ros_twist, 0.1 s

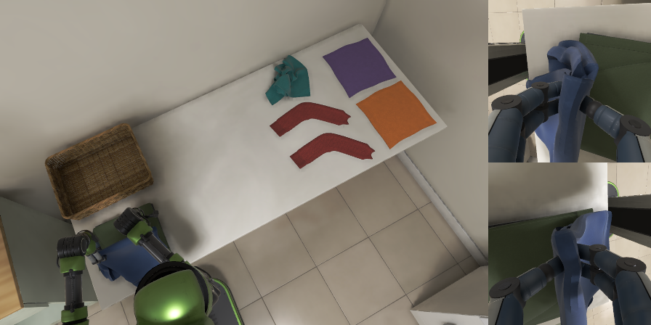R 418 -70 155, -30 0 -95, -95 0 30, 3, tips 0 -10 141, 12 10 144, -12 11 145. L 416 129 154, -29 0 -96, 96 0 -29, 6, tips 0 12 142, 12 -11 144, -12 -12 145. Base. Camera 22 -370 1560, 34 -12 -93, -40 -91 -3

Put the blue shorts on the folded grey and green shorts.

right_twist: {linear: {x: 0.084, y: -0.003, z: -0.058}, angular: {x: -0.02, y: 0.16, z: 0.01}}
right_gripper: {position: 0.000}
right_thumb: {thumb_x: 0.000, thumb_y: 0.000, thumb_z: 0.000}
right_index: {index_x: 0.000, index_y: 0.000, index_z: 0.000}
right_middle: {middle_x: 0.000, middle_y: 0.000, middle_z: 0.000}
left_twist: {linear: {x: 0.085, y: 0.005, z: -0.051}, angular: {x: 0.01, y: 0.22, z: -0.01}}
left_gripper: {position: 0.000}
left_thumb: {thumb_x: 0.000, thumb_y: 0.000, thumb_z: 0.000}
left_index: {index_x: 0.000, index_y: 0.000, index_z: 0.000}
left_middle: {middle_x: 0.000, middle_y: 0.000, middle_z: 0.000}
cmd_vel: {linear: {x: 0.000, y: 0.000}, angular: {z: 0.00}}
